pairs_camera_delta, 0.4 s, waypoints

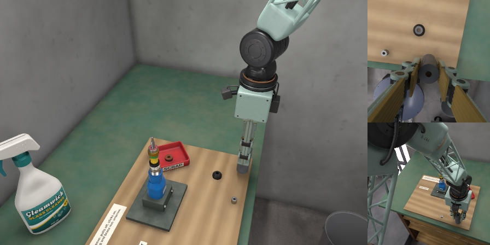R 182 90 878, 0 78 62, 31 -59 75, 35. Camera 727, 0 -78 -62

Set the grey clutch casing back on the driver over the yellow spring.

position x=-16 y=-68 z=-63 rotation rx=+0.0 ry=-23.9 rz=-19.1 grip=-34
